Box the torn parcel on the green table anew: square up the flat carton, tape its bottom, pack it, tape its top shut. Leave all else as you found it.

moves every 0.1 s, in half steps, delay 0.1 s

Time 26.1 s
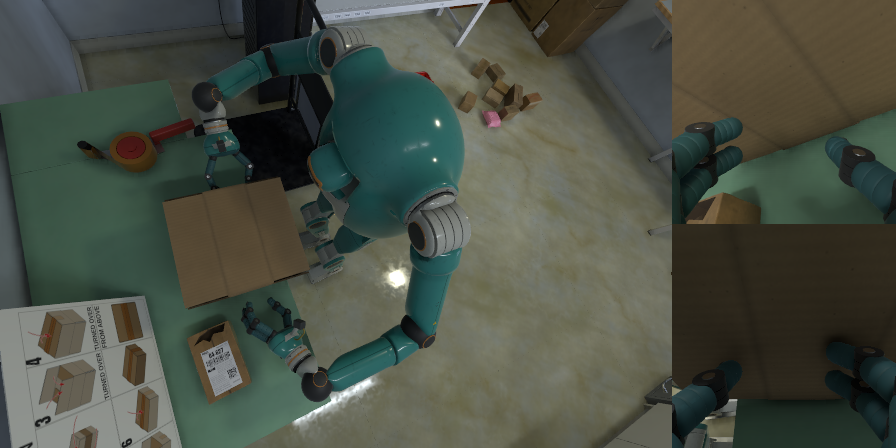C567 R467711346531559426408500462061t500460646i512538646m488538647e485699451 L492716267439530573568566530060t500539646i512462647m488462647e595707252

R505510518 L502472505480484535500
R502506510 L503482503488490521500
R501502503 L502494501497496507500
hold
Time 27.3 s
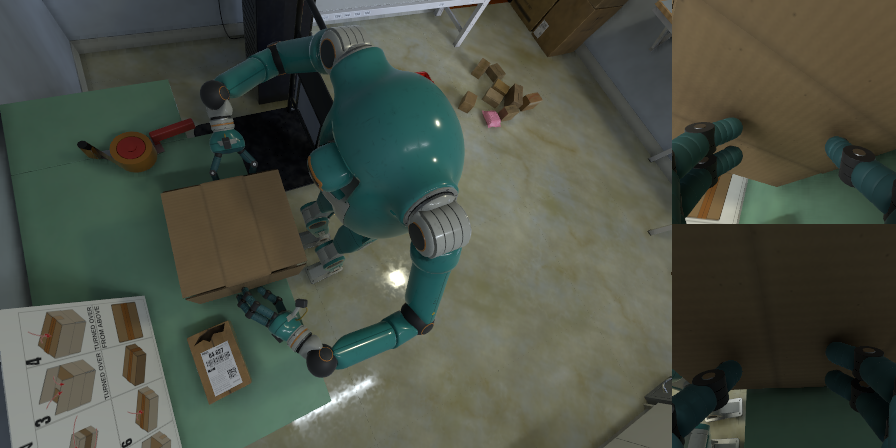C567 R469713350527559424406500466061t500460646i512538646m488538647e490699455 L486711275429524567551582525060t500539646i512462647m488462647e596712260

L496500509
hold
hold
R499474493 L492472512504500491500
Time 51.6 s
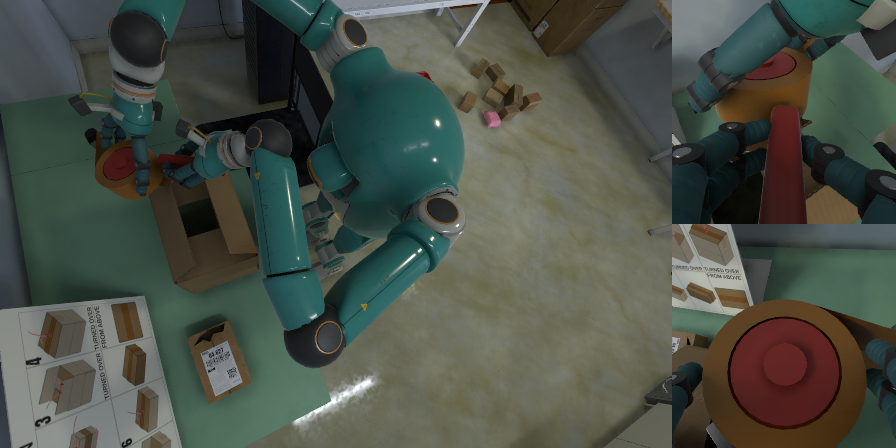C567 R425652325471585456440520577119t500432646i512567647m488567647e455607424 L449650326426566513520503598016t500517645i512484646m488484646e514626248

hold
hold
R511462516496500498500t500509500i500493500m500492500 L501496498498502504500
R520426533495500498500t500513500i500489500m500489500 L500496496496504505500
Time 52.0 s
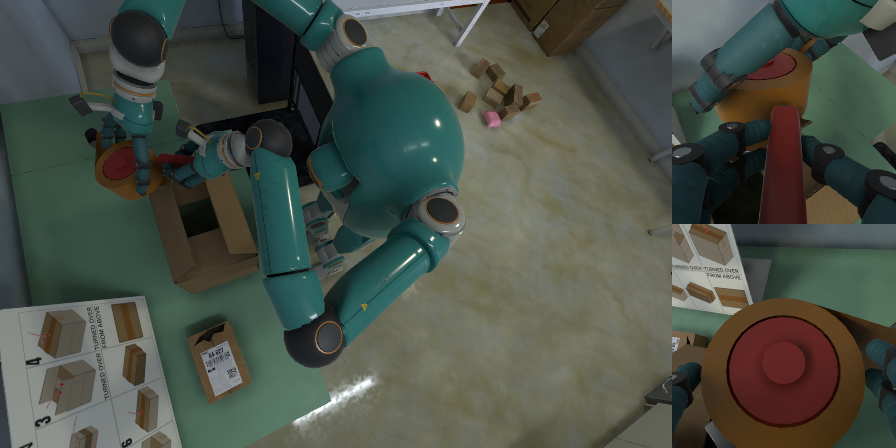C567 R426650326471585455440521577115t500434646i512565647m488565647e455606426 L449650326426566514521503598016t500517645i512484646m488484646e514626248

R520424539493496501500i500489500m500489500 L499490493490508507500
R513448539494492504500t500507499i500490499m500489499 L499486487487514510500
R504468539493488506500t500504500i500491500m500491500 L496480479482520512500
R501478538492484507500t500504500i500496500m500495500 L493476473476522514500
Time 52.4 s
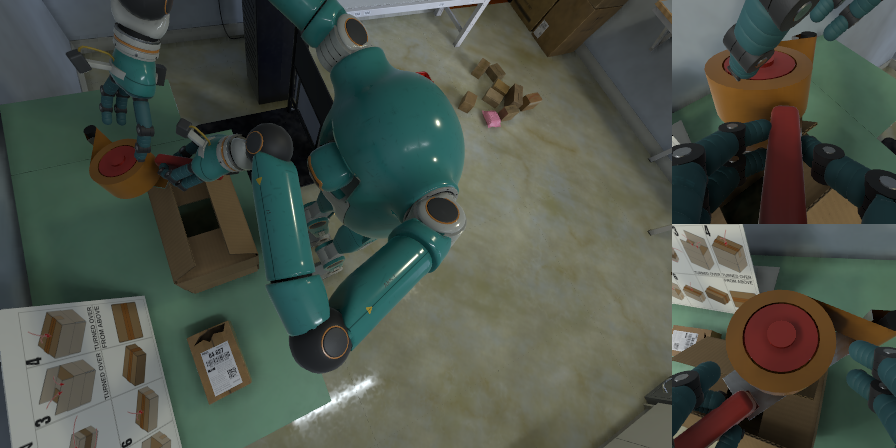C567 R429638334471582450436523574091t500445646i512553647m488552647e459604433 L448648324425564515528511595016t500517645i512484646m488484646e516625247

R498490539493482510500t500504500m500499500 L493470473473526516500
R495496540492480512500t500503501i500493500m500493500e522510554 L493468471470528517500
R495500540492480514500t500499500i500498500m500498500 L492468468469530519500
R496502538492480514500t500503500i500497500m500497500 L491470465470530517500
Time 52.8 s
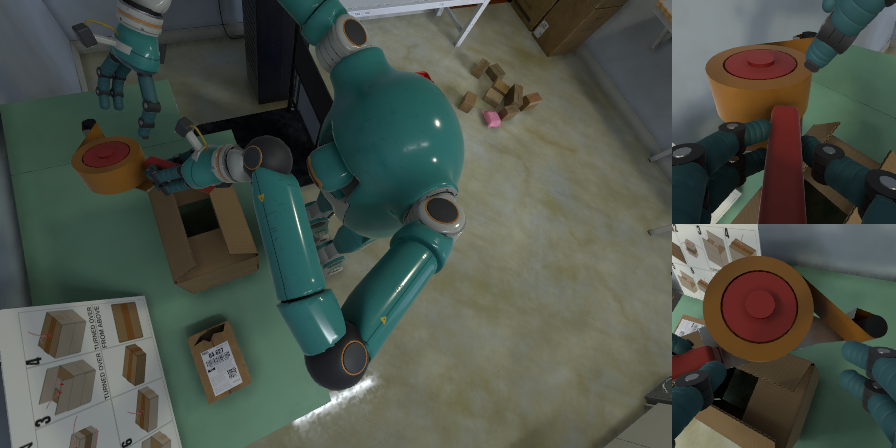C567 R428636343473576441424521562081t500449646i512547647m488546647e464607448 L446641317421559518546536581016t500517645i512484646m488484646e524622240

R499504532492480512500t500515499i500490500m500490500 L491470465470530517500
R501504527492482512500t500502500i500501500m500502500 L492470468470530517500e538486478
R506508520492482512500 L492470468470530517500
R511510516495482511500t500494500 L491468465469530519500
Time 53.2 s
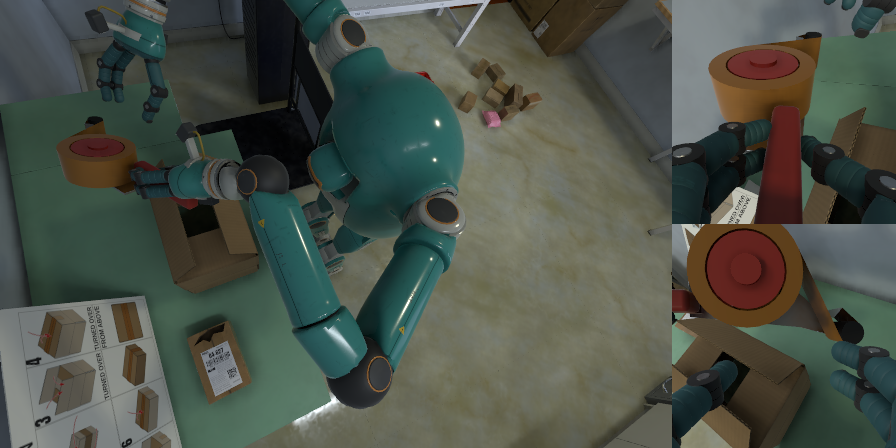C567 R428637348475570433414516549075t500453646i512545647m488545647e469610456 L444635310420554524557557559016t500517645i512484646m488484646e531619235

R516516507496482509500 L491472467470530517500
R519514502493484510500 L491470467470528517500
R522516501493484510500 L492468468470528517500
R522516501493484510500 L492468468470530517500
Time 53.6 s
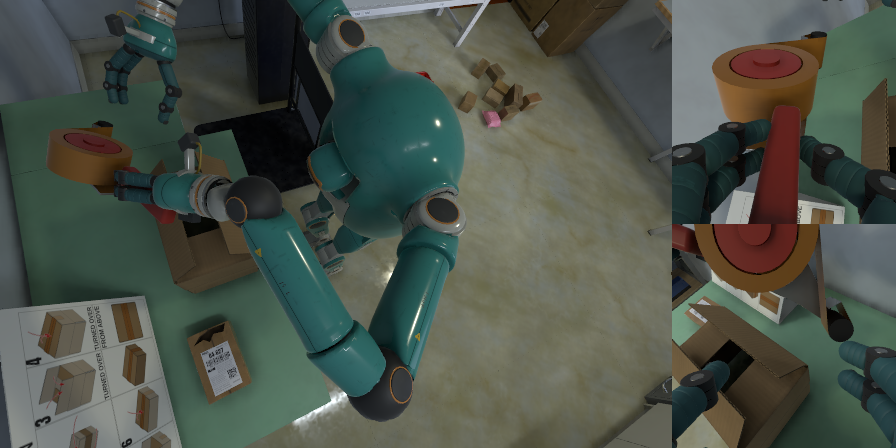C567 R432640349478565427408511537080t500451646i512548647m488548647e472613461 L442629303420552530559574532015t500516645i512484647m488484646e537618232

R522516499493484510500 L491470465470530517500
R523516497493484510500 L491472465470530517500t500475488i500523489m500522490
R521516498493482510500 L491470467470530517500
R521518498493482510500 L491470467470530517500
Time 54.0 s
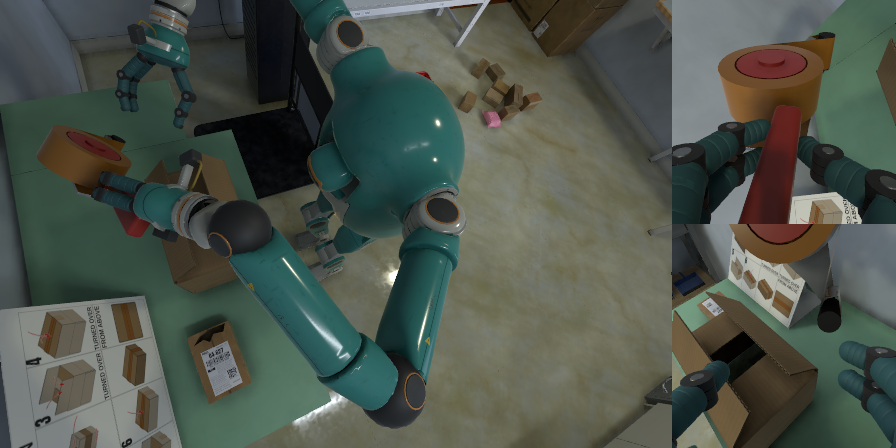C567 R437643349483560422403505525080t500451646i512548647m488548647e474615464 L440623297422550537554584500015t500516644i512483647m488483647e541618230

R522518499495484511500 L491470467471530516500
R522516499495484511500 L492470468471528516500
R522516499493484510500 L492470468470528517500
R522516499493484510500 L490470469472530518500
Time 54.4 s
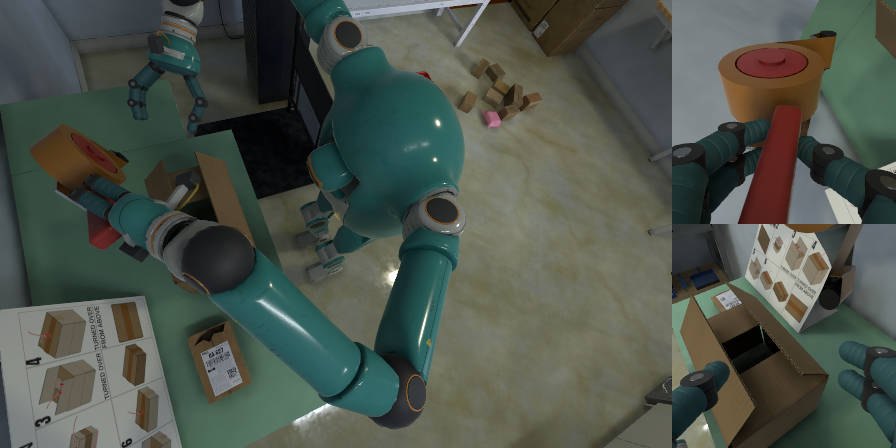C567 R441646348488556418401499514080t500451646i512548647m488548647e475616466 L438618291425551542544586474015t500516644i512483647m488483647e540619230

R522516490494484508500 L489474475474528515500
R522518479494484508500 L490476483475524513500
R525520463497486507500 L487480494478520510500
R526518446498488505500 L484486506483514508500
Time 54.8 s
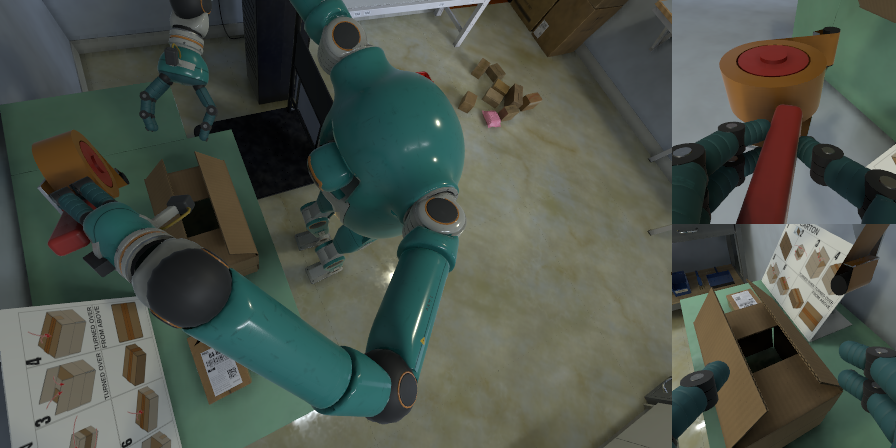C567 R447651344494551414400492502080t500451646i512548647m488548647e473618465 L435612286429553547527581448015t500516644i512483647m488483647e536619233

R528520427497490503500 L482492520488508503500
R528520414499490502500e443500433 L482496531489504500500
R530520404500490500500 L480498539492502499500e471478526
R529520401500492500500 L481502542495500498500
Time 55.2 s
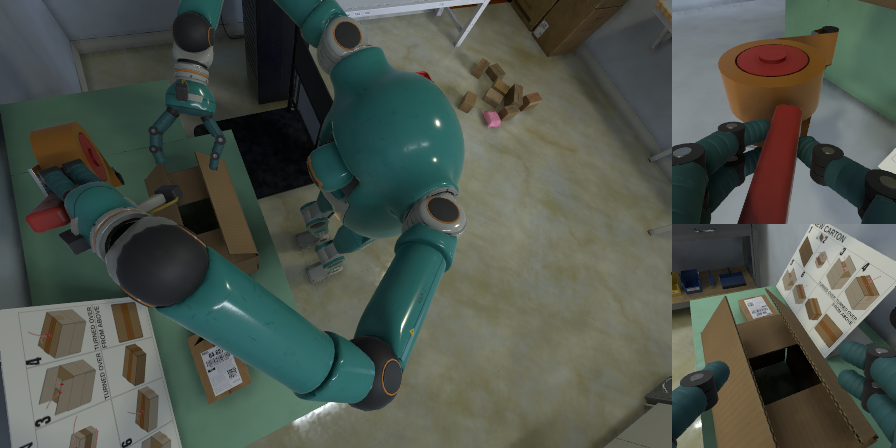C567 R453655326500551414401491494080t500451646i512548647m488548647e461619450 L431612292432557545524576440015t500516644i512483647m488483647e530616238

R528522407500494500500 L480500550495500498500t500476489i500524488m500524488
R526530417500496500500 L476504557491500496500
R520534435 L474502567489500495500
R515538452500502500500 L472500577487500494500
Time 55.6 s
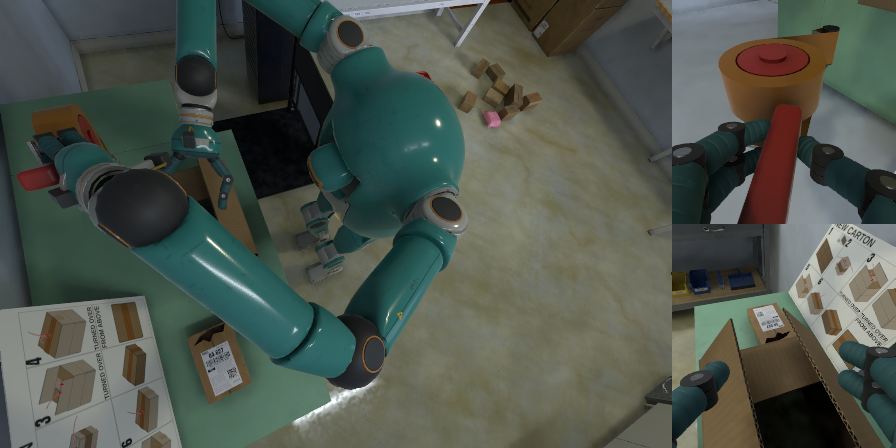C567 R458661308503551414401491491080t500451646i512548647m488548647e452620432 L426613304434563541527570434015t500516644i512483647m488483647e522611246

R510544472500508500500 L475508585485500493500
R507548485500514500500 L480512589484500493500e457466573
R505546494500522500500 L486522586482500492500e464468571
R505544498500528500500 L493528580482498492500
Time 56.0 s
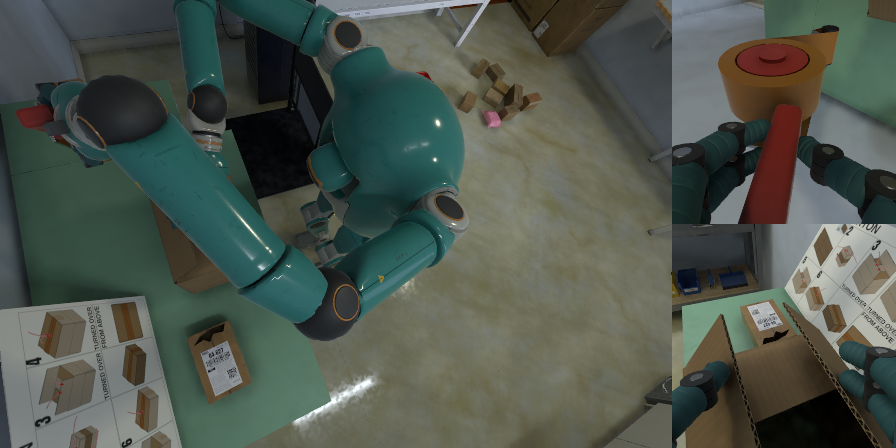C567 R460670304497551414400491498081t500451646i512548647m488549647e450627427 L422616320438571533530561426015t500516644i512483647m488483647e514606258

R504538500500532500500 L502536573482498492500
R502536501500536500500m500498500 L512542567482500492500
R502532501500534500500e495554467 L519548561482500492500
R502530501500530500500 L522548558482500492500
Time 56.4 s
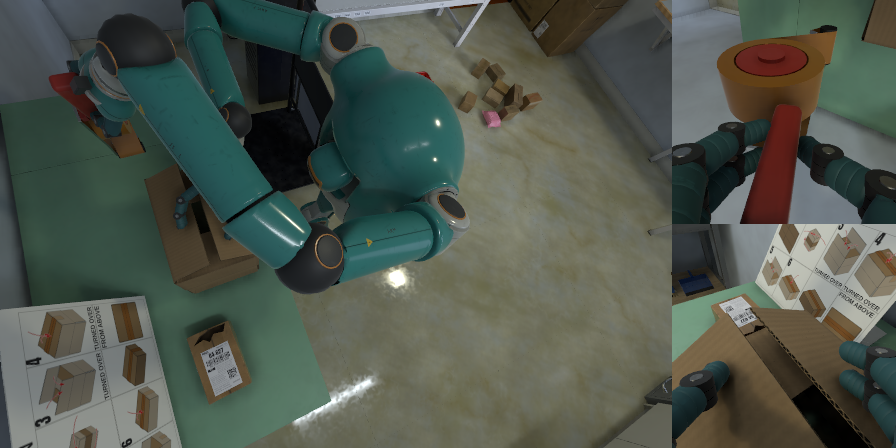C567 R460677303475550417403491523080t500451646i512548647m488548647e447644421 L424626336443580520535545418015t500516644i512483647m488483647e507602274

R502528501502524501500 L523548556480500491500
R499528502503520499500m500499500e502544472 L526544553480502491500t500477490
R499528502503516499500e505546480 L527544552481500489500
R499528502503514499500e506546483 L527544552481500489500
